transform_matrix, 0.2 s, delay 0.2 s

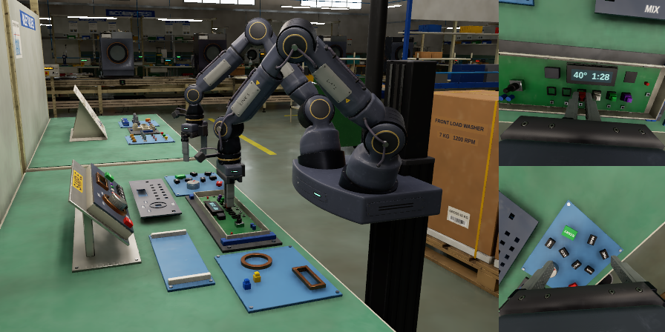R 446 -405 919, 0 0 -100, -70 -71 -1, 110. L 432 -7 863, 0 0 -100, 0 -100 0, 12. Base. Camera 795 1245 1302, -31 -92 -24, -95 32 1
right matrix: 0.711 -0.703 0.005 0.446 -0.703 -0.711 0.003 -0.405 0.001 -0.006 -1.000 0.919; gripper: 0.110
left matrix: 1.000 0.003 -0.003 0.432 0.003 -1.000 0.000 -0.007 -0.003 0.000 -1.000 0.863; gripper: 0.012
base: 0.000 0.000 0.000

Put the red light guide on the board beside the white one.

left matrix: 1.000 0.004 -0.003 0.431 0.004 -1.000 0.000 -0.007 -0.003 0.000 -1.000 0.854; gripper: 0.008
